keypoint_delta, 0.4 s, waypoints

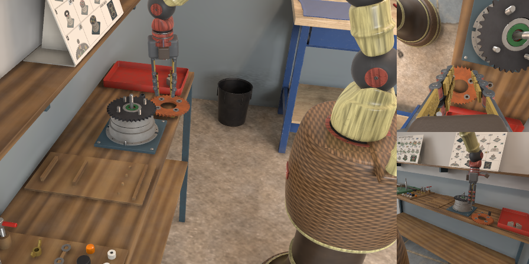R -71 676 1297, 4 100 4, -99 5 -11, 36. Base. Camera 800, 3 54 84, 100 -6 0

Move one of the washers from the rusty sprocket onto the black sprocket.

R516553579517486544535503498 B500500500
